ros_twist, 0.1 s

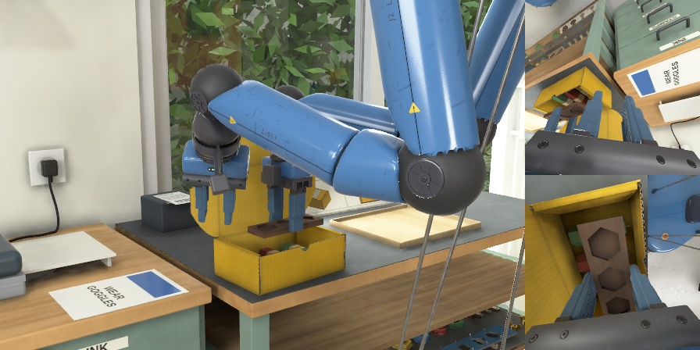R 458 4 967, 0 1 -100, -100 3 0, 49. L 384 221 1037, 40 -25 -88, 67 74 10, 30. Base. Camera -390 766 1283, 76 -63 -19, -64 -77 -1

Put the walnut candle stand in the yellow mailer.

right_twist: {linear: {x: 0.007, y: 0.000, z: -0.112}, angular: {x: 0.00, y: 0.00, z: 0.00}}
right_gripper: {position: 0.039}
left_twist: {linear: {x: 0.000, y: 0.000, z: 0.000}, angular: {x: 0.00, y: 0.00, z: 0.00}}
left_gripper: {position: 0.030}
cmd_vel: {linear: {x: 0.000, y: 0.000}, angular: {z: 0.00}}
